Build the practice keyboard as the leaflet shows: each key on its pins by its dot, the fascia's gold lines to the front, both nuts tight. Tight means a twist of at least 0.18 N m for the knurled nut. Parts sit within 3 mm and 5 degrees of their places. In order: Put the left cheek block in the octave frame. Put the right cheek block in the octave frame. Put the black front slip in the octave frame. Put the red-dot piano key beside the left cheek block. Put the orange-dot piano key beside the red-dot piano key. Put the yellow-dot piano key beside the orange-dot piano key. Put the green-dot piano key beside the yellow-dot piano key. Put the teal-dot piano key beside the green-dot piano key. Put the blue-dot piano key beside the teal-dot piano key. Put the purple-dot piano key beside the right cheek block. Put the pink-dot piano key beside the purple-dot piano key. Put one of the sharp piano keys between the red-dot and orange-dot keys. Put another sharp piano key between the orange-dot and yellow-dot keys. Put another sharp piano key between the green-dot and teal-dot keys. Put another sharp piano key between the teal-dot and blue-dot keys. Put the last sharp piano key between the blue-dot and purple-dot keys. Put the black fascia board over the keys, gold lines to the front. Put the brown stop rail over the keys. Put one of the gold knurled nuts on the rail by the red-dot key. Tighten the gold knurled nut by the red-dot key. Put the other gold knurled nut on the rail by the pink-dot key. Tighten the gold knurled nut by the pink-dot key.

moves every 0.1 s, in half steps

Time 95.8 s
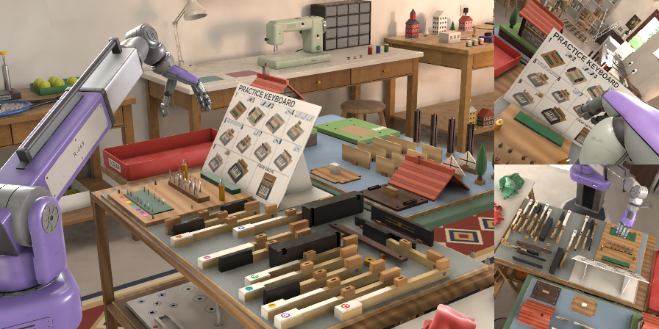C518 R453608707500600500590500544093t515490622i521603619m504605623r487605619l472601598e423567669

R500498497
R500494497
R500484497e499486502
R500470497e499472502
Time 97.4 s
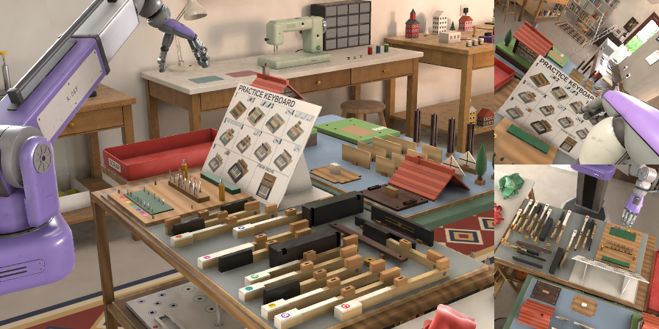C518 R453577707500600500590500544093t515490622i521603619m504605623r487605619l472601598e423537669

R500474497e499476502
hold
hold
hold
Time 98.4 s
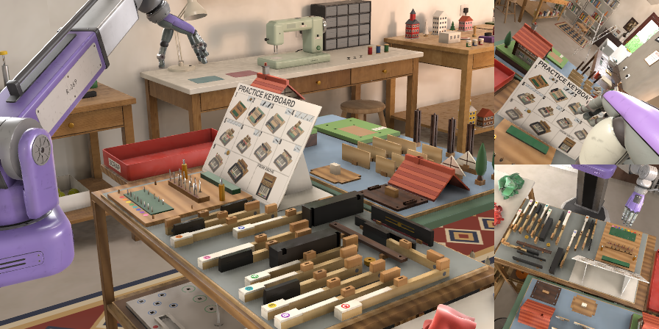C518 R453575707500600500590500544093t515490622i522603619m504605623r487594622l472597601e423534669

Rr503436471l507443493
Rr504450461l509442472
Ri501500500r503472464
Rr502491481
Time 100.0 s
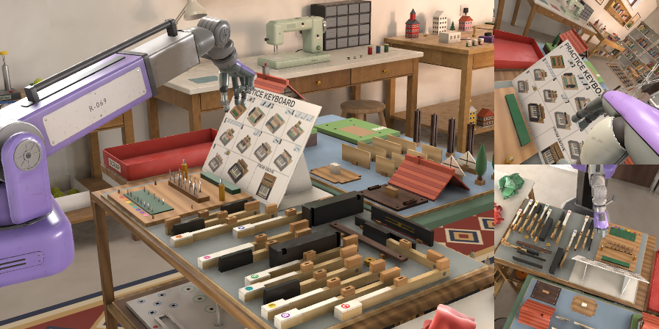C518 R489603688499600500543500590055t515512622i524583623m506582623r491532578l481532571e462557643

R587566449501454498500t499500500i500498500
R587566449500452500500t500500499i500501500m500499500
R588566448500452500500t501511499i500495500m500493499r500499498l501500498
R588566448500454500500t500501500i500501500m501500500r500499500l501500500
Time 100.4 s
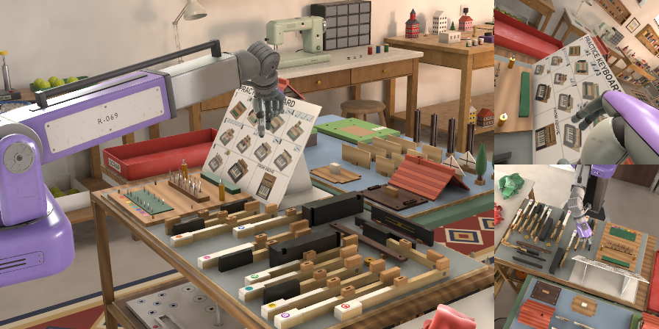C518 R508618677500600500509500600048t516516622i524581623m506578623r491531577l481532570e487569634

R587566449500454500500t500504500i500499500m500498500l501500500
R586564451501454498500t501513498i499493500m500494499r500499497l501500498
R587566449501452498500t500498500i500499500m500502500r500501500l501501500
R586566451498454499500r500501500
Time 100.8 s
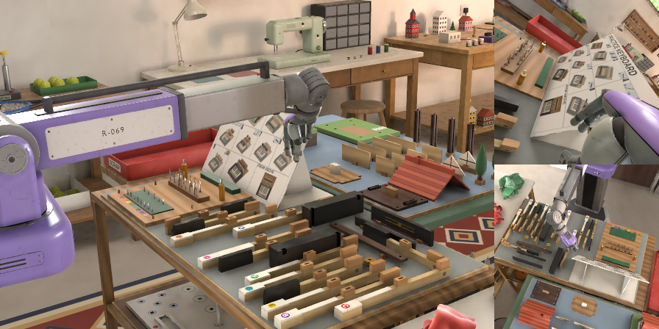C518 R527633667500600501474499597041t516521621i523578623m506577622r491531577l482532569e513582628

R579566456498458499500i500504500
R568566460500464500500
R555566467500472500500i500501500
R537564476498478499500
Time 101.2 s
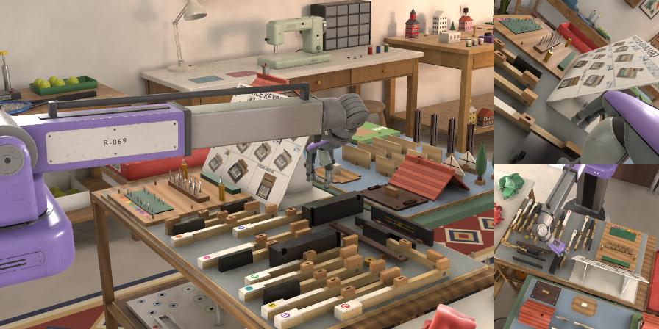C518 R540646660500600501453499588051t515514622i523581623m506581623r491532578l482533570e534595625

R518556487498488499500
R505544494
R500522497
hold
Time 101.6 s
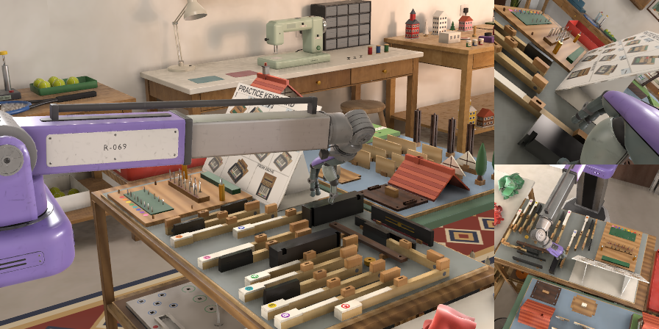C518 R542656659500600500448500585051t515514622i524581623m506581623r491532578l482533570e538603625

hold
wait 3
R500494497
hold
R498496496
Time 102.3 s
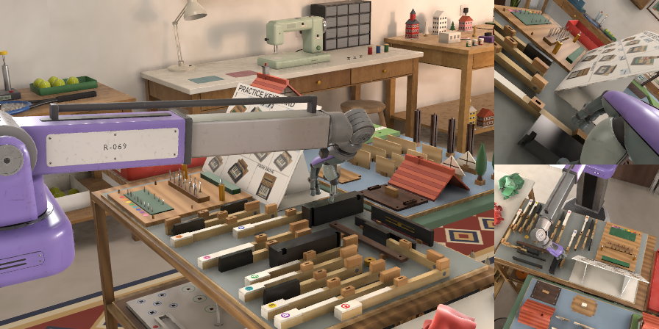C518 R543655659500600500448500586051t515514622i524581623m506581623r491532578l482533570e538602625

hold
hold
R498510490500498500500
R494522485500496500500
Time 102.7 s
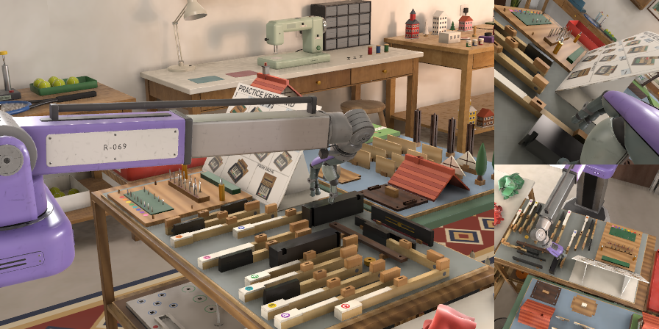C518 R542656658500600500448500585052t515514622i524581623m506581623r491532578l482533570e538603624

R496530489
R499530494
R500520497
hold
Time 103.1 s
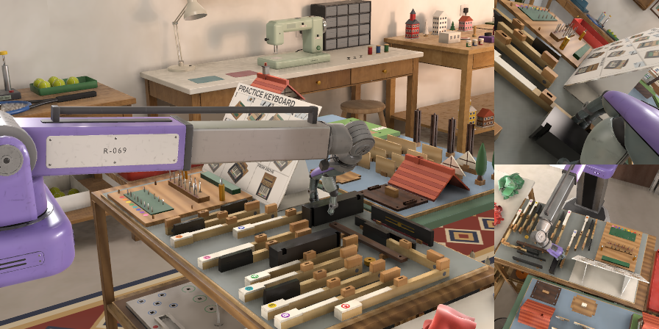C518 R542663656500600500447500585052t515514622i524581623m506581623r491532578l482533570e538609623

hold
Rt500501500i500502500m500498500
Rt500504500i500499500m500495500
hold
Ri500499500m500495500
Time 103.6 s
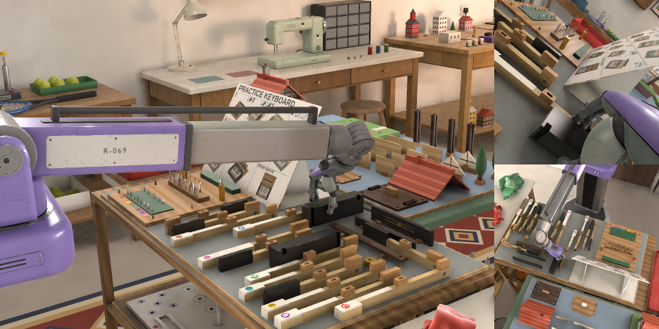C518 R542662657500600500447500585047t515517622i524581623m506577623r491532578l482533570e538609623

Ri500499500m500495500
Ri500499500m500495500
Rt500502500m500495500
Rm500495500
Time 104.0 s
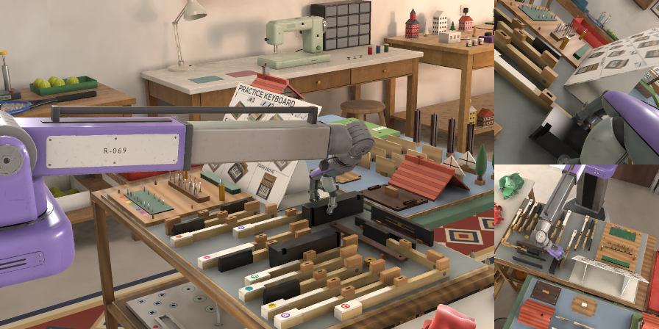C518 R542662657500600500447500585042t516519622i523580623m506572623r491532578l482533570e538609623

Rt499504500i500499500m500501500
Rt499504500m500501500
Rt500504500i500504500
Rt500501500i500504500m500499500
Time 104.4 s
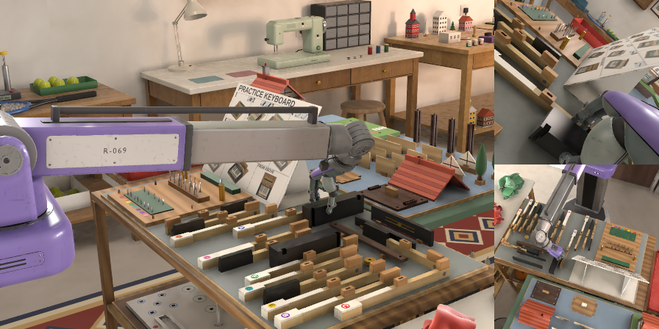C518 R542662656500600500447500585039t515522622i523580623m506572623r491532578l482533570e538609623

Rt501510498i500498500m500494499r500499498l501499499
Rt502520494i499490499m500488496r500499496l501499496
Rt502526491i499486499m499486495l502499496
Rt502523492m499485495r500499496l502499496
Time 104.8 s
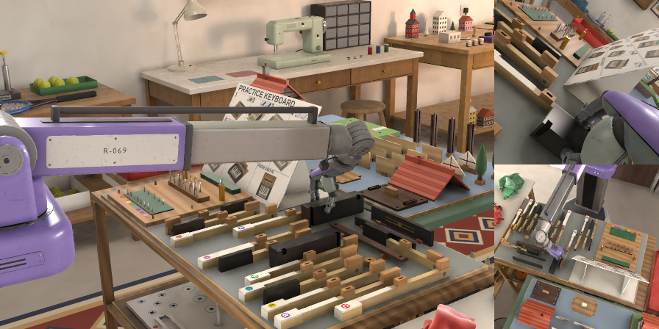C518 R542662657500600500447500585030t516527621i523573623m506572623r491531575l482531566e538609623

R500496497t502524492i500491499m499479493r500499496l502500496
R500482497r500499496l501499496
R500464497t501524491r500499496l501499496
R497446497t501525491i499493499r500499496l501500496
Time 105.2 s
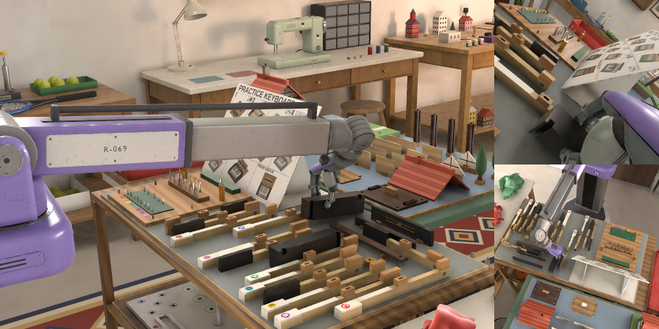C518 R542659656500600500447500585030t517526622i523572623m506570624r492530571l483530562e538606623

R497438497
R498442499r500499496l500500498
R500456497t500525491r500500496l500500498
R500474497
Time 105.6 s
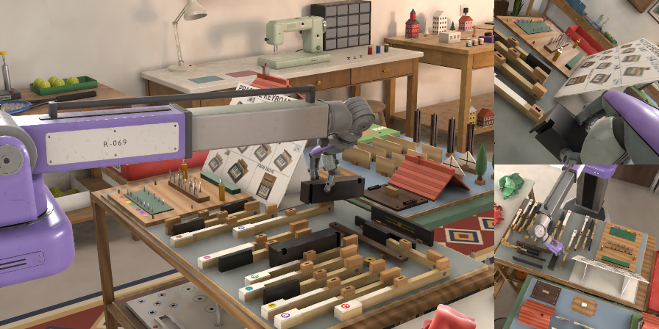C518 R542647656500600500447500585030t517526622i523572623m506570624r492529567l483530558e537596623

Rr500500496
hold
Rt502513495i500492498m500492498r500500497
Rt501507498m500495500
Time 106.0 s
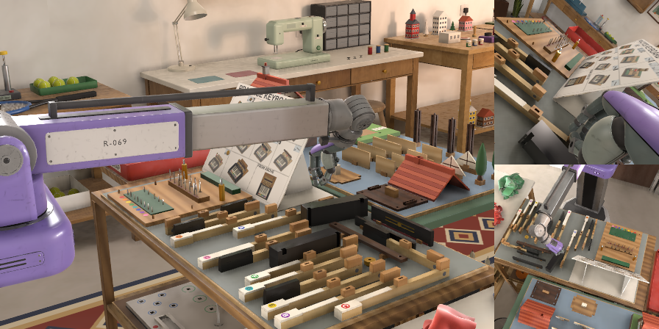C518 R542647656500600500447500585000t517550614i522563621m506553618r492529565l483531557e537595623

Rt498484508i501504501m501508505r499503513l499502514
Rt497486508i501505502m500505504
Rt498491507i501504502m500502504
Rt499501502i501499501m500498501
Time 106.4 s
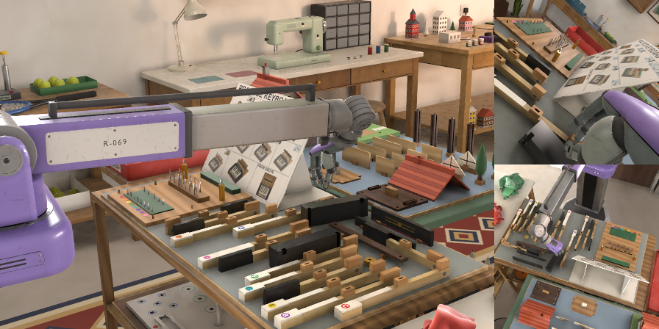C518 R542647656500600500447500585008t515538622i523567623m506556623r491532578l482532570e537595623

Rt500505500i500496500m500496500
Rt500505500i500494500m500495500
R501498498500502500500t500494500m500505500
R510498500500508500500t500490500i500501500m500510500
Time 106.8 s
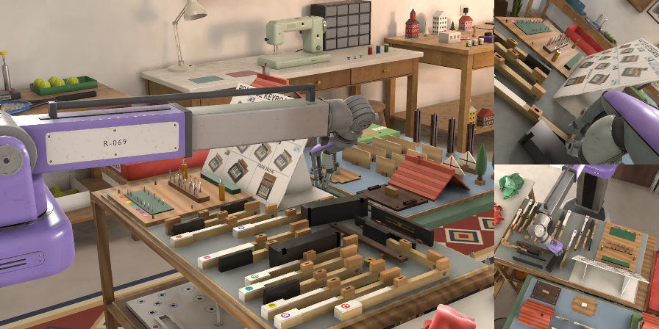C518 R542647657500600500448500585004t515540622i524561623m506556623r491532578l482532570e537595623

R523502503500516500500t500487500i500506501m500514500
R535514508500526500500t500487500i500509500m500512500
R538526507501528498500t500488500i500511500m500512500
R523532503501518498500t500488500i500511500m500511500
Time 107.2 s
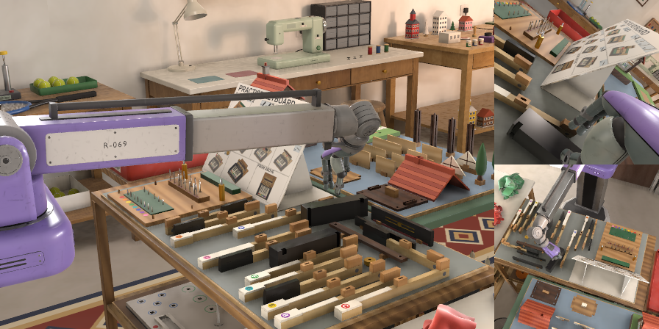C518 R549651658500600500463500593032t515524622i524572624m506572623r491532578l482532570e540598623

R507528501t500491500i500509499m500508500
Ri500505499
R498502499
hold
hold
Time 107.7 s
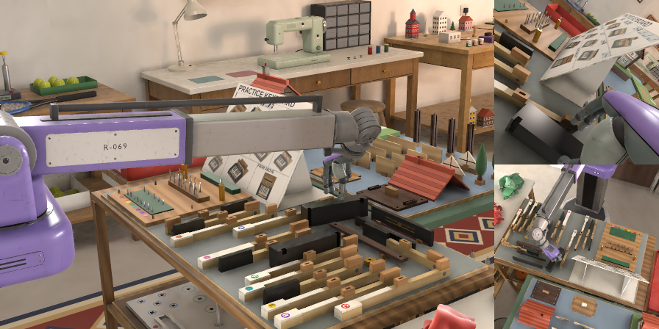C518 R550654658500600500464500593046t515517622i524578623m506578623r491532578l482532570e541602622

R497514497
R497530497
R500536497
R501532498
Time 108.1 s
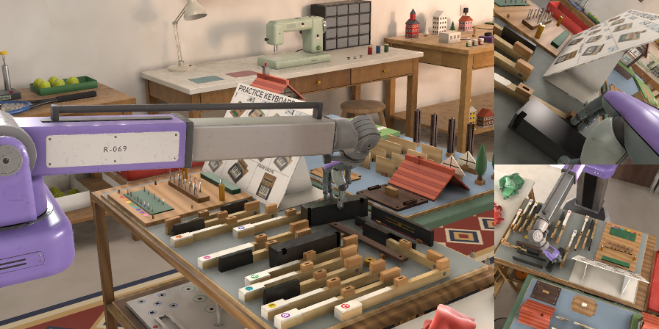C518 R550659658500600500464500593046t515517622i524578623m506578623r491532578l482532570e541606622

R498520499
hold
hold
Rt500504500i500498500m500498500
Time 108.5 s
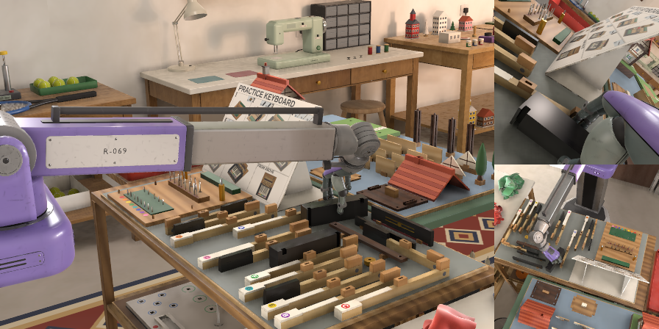C518 R550663658500600500464500593046t515517622i524578623m506578623r491532578l482532570e541609622

Rt500507500i500495500m500495500
Rm500495500
Rt500505500i500495500m500495500
Rt500504500i500495500m500495500
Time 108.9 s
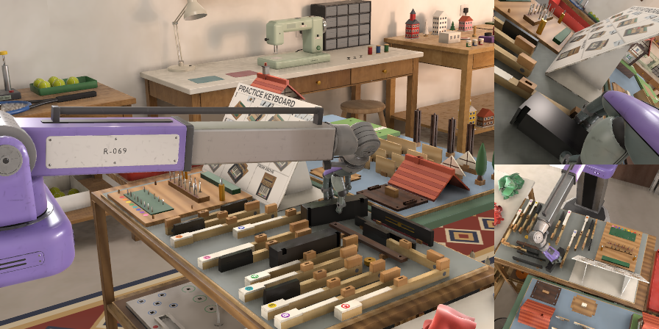C518 R550663658500600500464500593035t515523622i524573623m506573623r491532578l482532570e541609622

Rt500499500i500495500m500495500
Ri500497500m500499500
Rt501513496i499495499m500494498r500499498l501500499
Rt503528491i499490498m500488496r500499496l501499496
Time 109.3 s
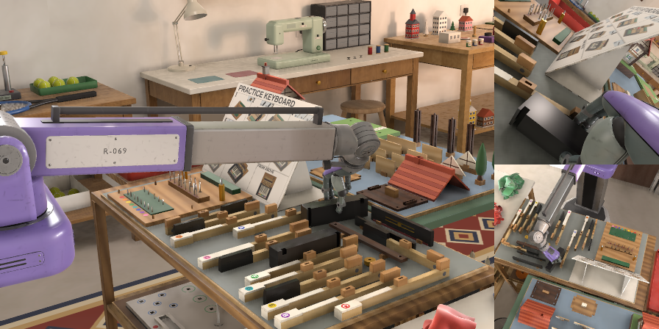C518 R550663658500600500464500593031t515524622i523570623m506570623r491531578l482532569e541609623

Rt504536485i498484496m499483493l502499496
Rr500499496l502499496
Ri498482496m499482493r500499496l502500496
R500494497r500499496l501499496
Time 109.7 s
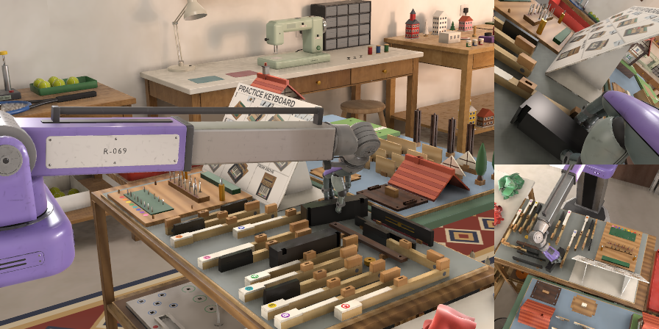C518 R550663658500600500464500593029t515526622i523570623m506570623r491530573l484531564e541609622

R500480497r500499496l501499496
R498464499r500499496l500499496
R498448499
R498438499r500499496
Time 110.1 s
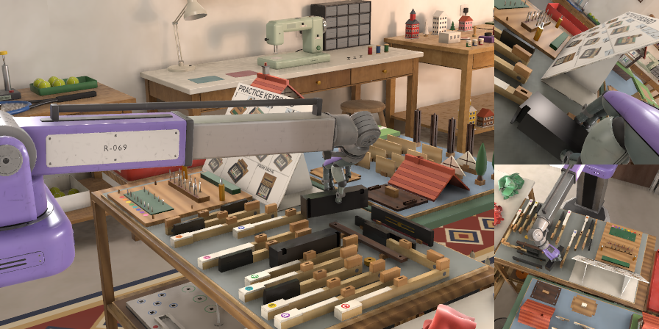C518 R550655658500600500464500593029t515526622i523570623m506570623r491529570l484530559e540603622

R500440497r500499496l500501498
R500454497
R500474497r500500496
hold
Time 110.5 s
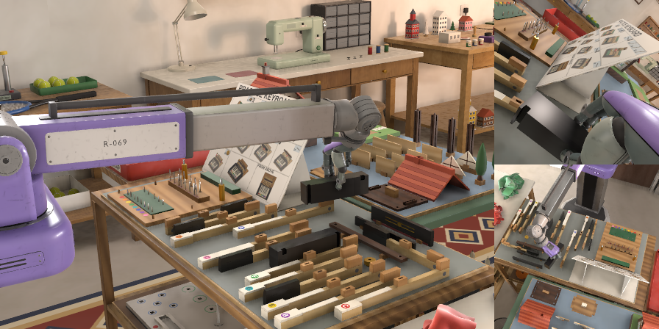C518 R550647658500600500464500593029t515526622i523570623m506570623r492528566l483531557e540595622

hold
Rr500500497
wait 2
R492478501
R481458505
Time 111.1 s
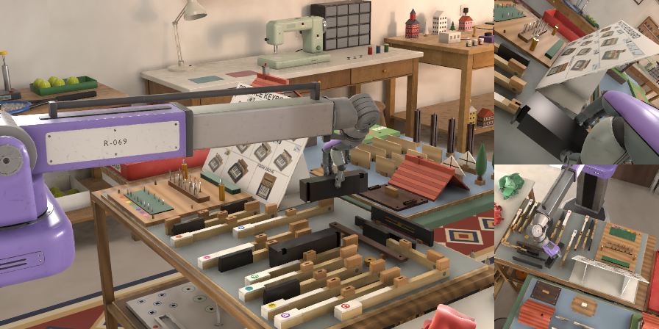C518 R549645659500600500464500593029t515526622i523570623m506570623r492528565l483531556e540594622

R449450513500498500500
R418456522500496500500
R394470530500496500500
R382484536502496501500
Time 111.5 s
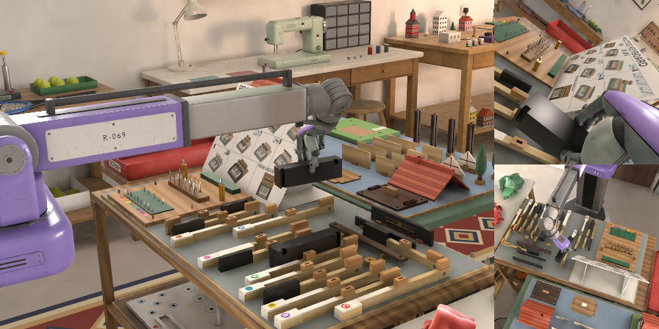C518 R530637664500600500462500593029t515526622i523570623m506570623r492528565l483531556e525587626

R379492536502494501500
R376496536500494503500
R378496538499494502500
R378496540
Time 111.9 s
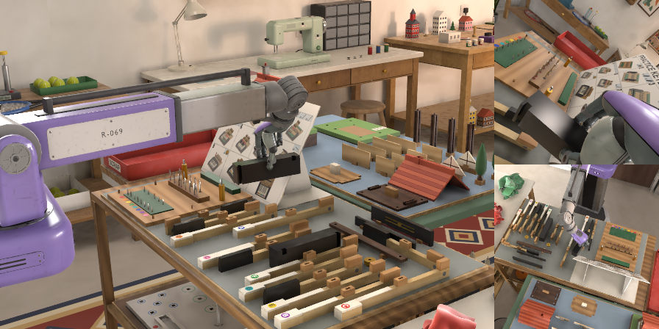C518 R507637672500600500459500591029t517525622i523570623m506569623r492528565l483531556e502586633

R379496542502496501500t501533486
R380498545502494501500
R381496546502494501500
R382496549502494501500
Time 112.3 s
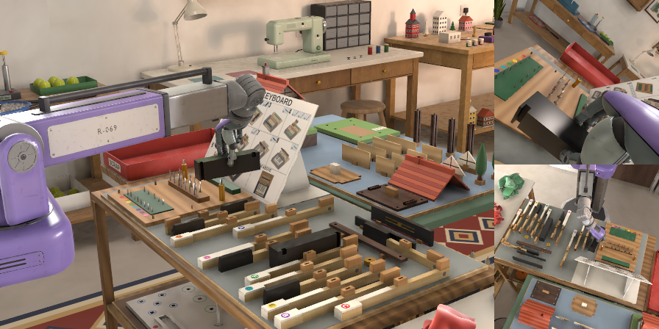C518 R478637683500600500455500589029t516525622i523570623m506570623r492528565l483531556e479586640

R384496548502494501500
R383496553500494503500
R387496555
R388496559502496501500
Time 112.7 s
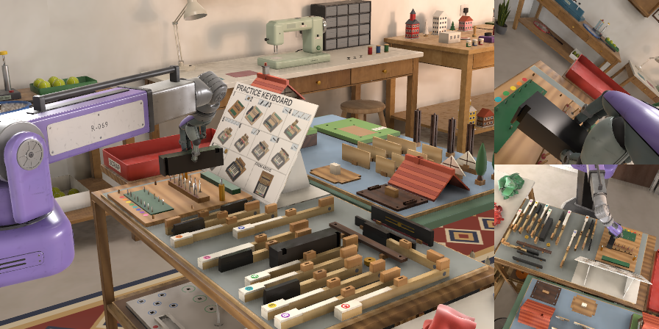C518 R454637695499600499452500588029t516525622i523570623m506570623r492528565l483531556e459586650

R389496562502494501500
R389498565502494501500
R393500563502494501500
R398506560
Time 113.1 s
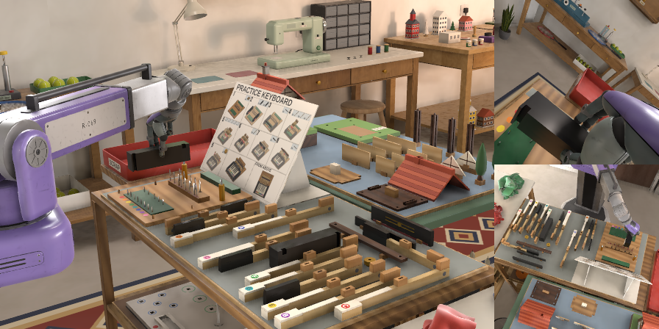C518 R433637707499600499448500586029t515525622i523570623m506570623r492528565l483531556e440587663

R411520554502496501500
R424536547502496501500
R447552531
R467560519502498501500
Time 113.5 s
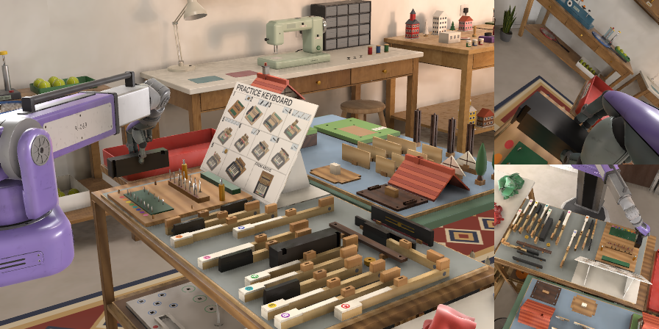C518 R415647718499600499446500584029t515525622i523570623m506570623r492528565l483531556e427593672

R485558509
R496546502t501533486
R500526497
hold
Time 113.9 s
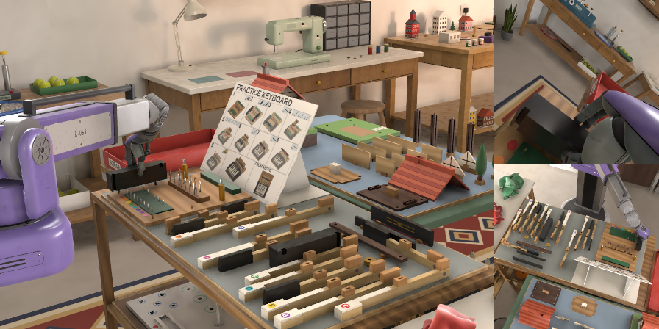C518 R414655719499600500446500584029t513526622i523570623m506570623r492528565l483531556e425602673

hold
hold
hold
Rt505533486m499481492
R501496498
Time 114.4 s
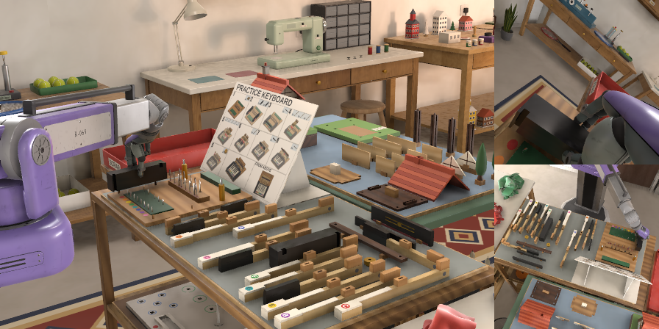C518 R414655719499600500446499584029t513526622i523570623m506570623r492528565l483531556e425602673

hold
R501498498
hold
hold
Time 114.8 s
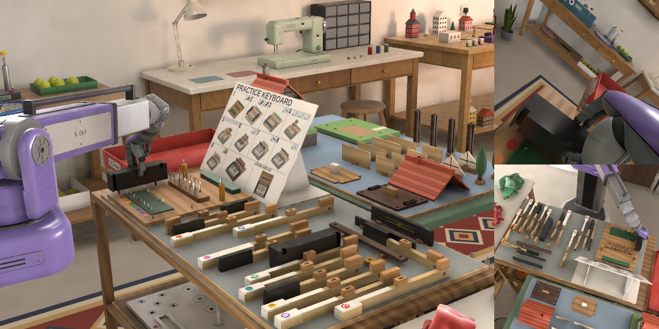C518 R414656719499600500446499584029t514526622i523570623m506570623r492528565l483531556e426602673

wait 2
R500496497500502500500
R500498497
R500498497502504501500
hold
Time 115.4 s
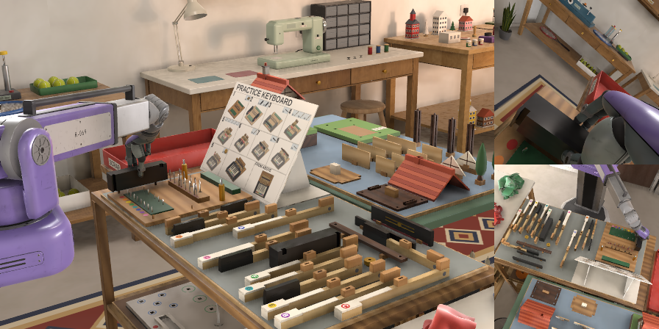C518 R414656719498600500447499585029t514526622i523570623m506570623r492528565l483531556e425602673

R500498497500504500500
hold
R500498497t506533486i498482495
hold
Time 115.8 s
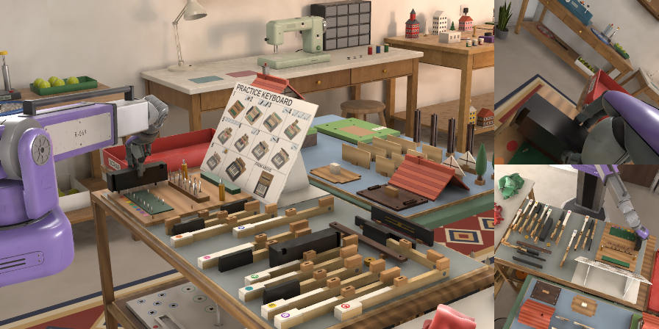C518 R414656719498600500449499586029t514526622i523570623m506570623r492528565l483531556e425602672

hold
R501500498
R501504498
R500506497
